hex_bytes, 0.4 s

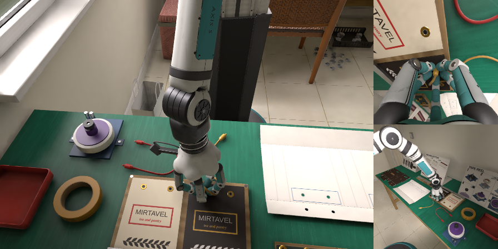R 19 581 298, 12 98 -17, 95 -6 30, 17, tips 0 -16 145, 14 -5 144, 10 14 145, -10 14 146, -16 -5 146. Base. Camera 615, -3 76 65, 100 3 0

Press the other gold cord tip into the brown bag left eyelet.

80285F6727D17578CBCF38007C080C8447F280F82083B80A7CF83B8057C77E6803800800800
